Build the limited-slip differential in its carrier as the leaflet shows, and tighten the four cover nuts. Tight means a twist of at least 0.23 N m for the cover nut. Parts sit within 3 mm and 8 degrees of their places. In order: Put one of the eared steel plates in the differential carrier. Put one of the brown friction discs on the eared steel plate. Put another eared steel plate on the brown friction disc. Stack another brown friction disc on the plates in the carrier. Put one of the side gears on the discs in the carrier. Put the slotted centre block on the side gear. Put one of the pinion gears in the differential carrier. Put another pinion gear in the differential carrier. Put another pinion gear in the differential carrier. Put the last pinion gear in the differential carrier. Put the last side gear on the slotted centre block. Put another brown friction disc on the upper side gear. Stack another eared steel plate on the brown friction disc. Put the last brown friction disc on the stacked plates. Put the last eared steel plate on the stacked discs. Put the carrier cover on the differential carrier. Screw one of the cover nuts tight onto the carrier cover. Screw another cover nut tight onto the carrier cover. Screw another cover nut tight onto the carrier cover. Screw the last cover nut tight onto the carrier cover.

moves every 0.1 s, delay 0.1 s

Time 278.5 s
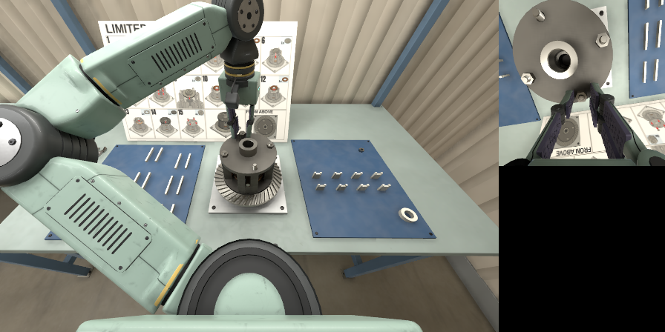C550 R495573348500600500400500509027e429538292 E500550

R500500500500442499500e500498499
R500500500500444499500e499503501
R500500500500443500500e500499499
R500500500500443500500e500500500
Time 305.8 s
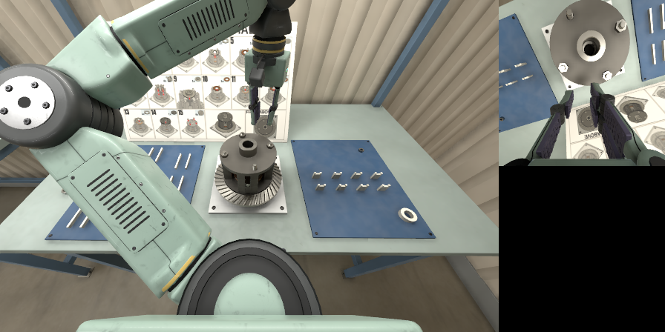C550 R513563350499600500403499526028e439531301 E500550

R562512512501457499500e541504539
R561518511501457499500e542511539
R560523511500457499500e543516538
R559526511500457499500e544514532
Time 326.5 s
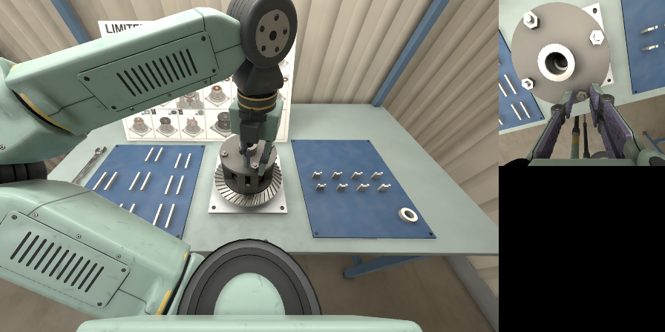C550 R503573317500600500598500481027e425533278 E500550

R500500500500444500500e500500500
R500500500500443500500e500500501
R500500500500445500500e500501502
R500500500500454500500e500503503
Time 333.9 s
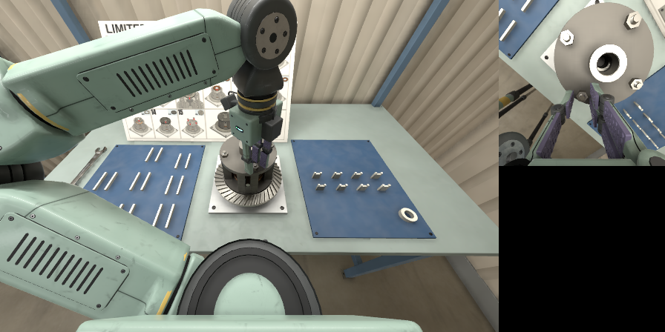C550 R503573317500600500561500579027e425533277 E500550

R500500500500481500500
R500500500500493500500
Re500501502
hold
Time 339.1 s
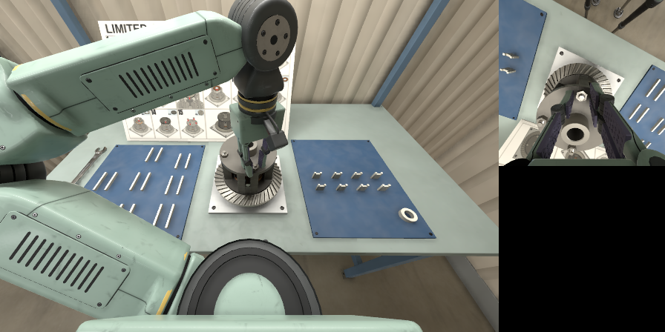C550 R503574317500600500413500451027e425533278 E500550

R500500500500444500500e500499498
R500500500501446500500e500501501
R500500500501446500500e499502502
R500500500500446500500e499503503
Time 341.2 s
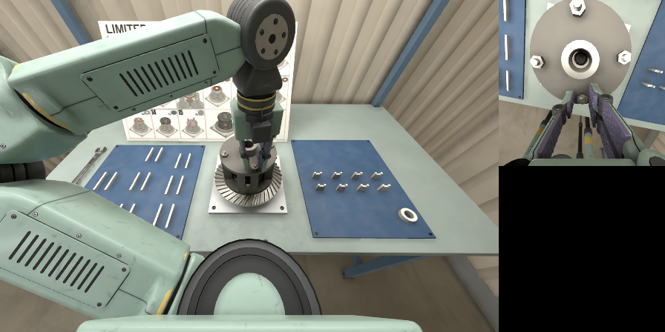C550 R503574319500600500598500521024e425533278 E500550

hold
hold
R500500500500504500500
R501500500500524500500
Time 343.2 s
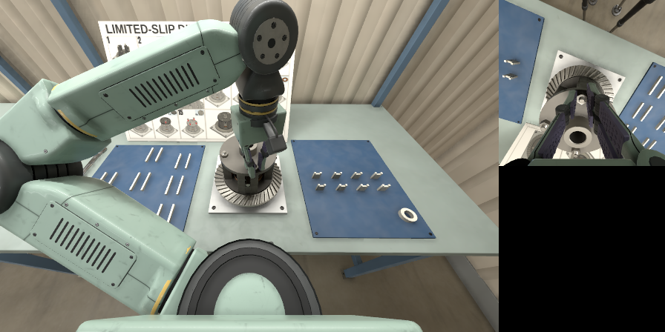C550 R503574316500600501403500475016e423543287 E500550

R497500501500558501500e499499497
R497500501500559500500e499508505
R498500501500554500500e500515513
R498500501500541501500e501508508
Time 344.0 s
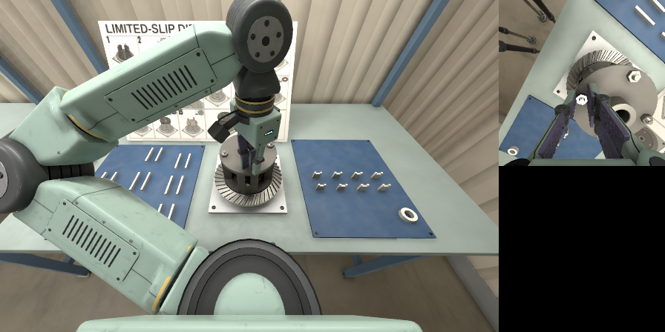C550 R502574317500600500445500583018e423547290 E500550

hold
R500500500500501500510
R500500500500501500506
hold
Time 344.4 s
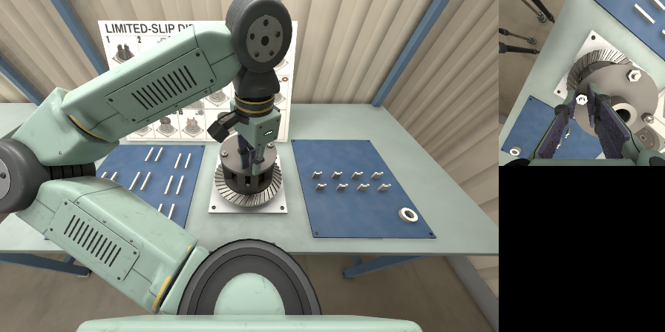C550 R502574317500600500445500584019e423548290 E500550

hold
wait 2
R500489500e502491497
R500477500e505484497
R500466499e507481499
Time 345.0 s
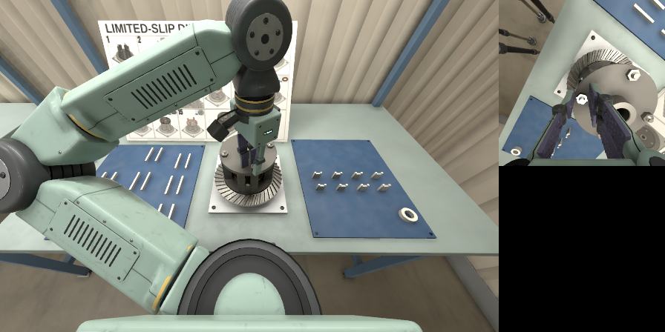C550 R502572316500600500446500584024e424547289 E500550

R500459498500500500540e510478500
R500460497500500500540e510477497
R501463497500500500540e510475492
R500472498500500500540e508477489
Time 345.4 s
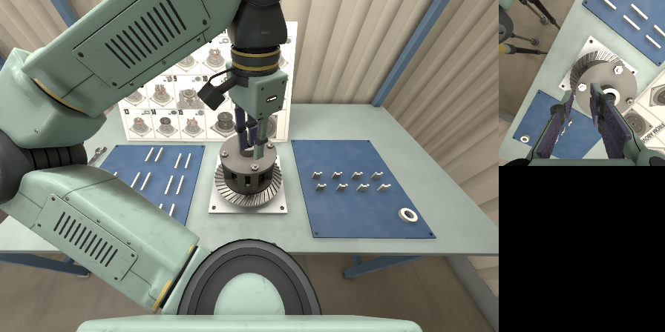C550 R502556316500600500446500584031e427538289 E500550

R500482498500500500540e505483489
R500491499500499500540
R500497500500499500534
hold
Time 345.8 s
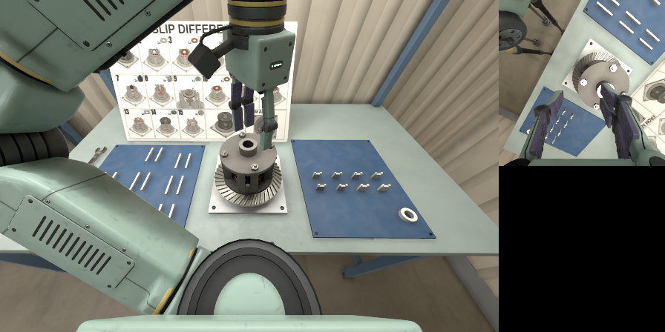C550 R502547315500600500446500584065e429531285 E500550

hold
hold
hold
hold
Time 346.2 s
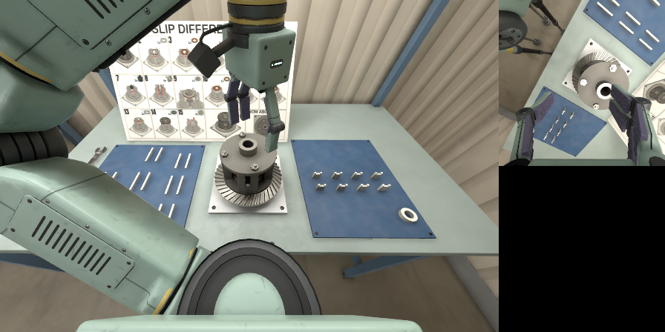C550 R502547315500600500445500584090e429531285 E500550

hold
hold
hold
hold
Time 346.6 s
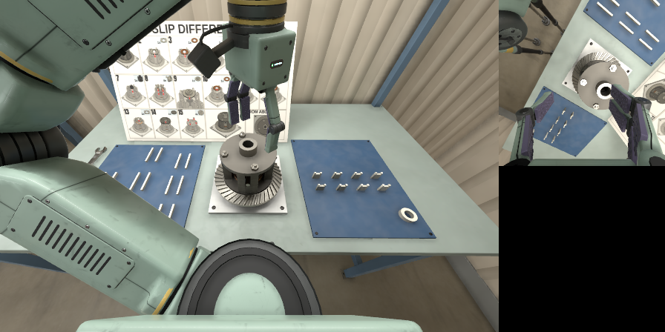C550 R502547315500600500445500584091e429531285 E500550

hold
hold
hold
hold
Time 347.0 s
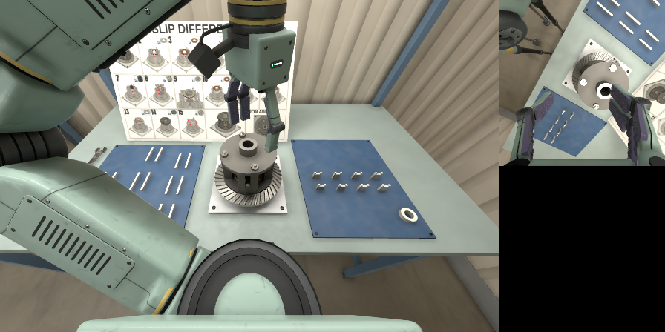C550 R502547315500600500445500584091e429531285 E500550

done
